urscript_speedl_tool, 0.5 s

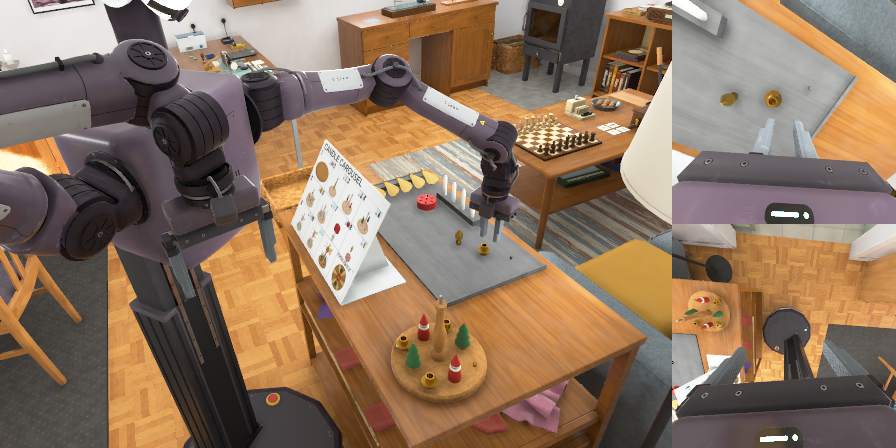R -183 409 498, 0 100 0, -85 0 -53, 110. L 340 773 1011, 0 100 -1, 71 0 -70, 27. Base. Camera 1651, -5 57 82, 100 9 0

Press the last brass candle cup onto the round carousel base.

speedl(in_tool([0.000, 0.000, 0.000, 0.00, 0.00, 0.00]), a=5) # right
rq_move(0) # right
speedl(in_tool([0.039, -0.042, 0.016, 0.00, 0.00, -0.02]), a=5) # left
rq_move(193) # left
set_base([0.000, 0.000, 0.000])
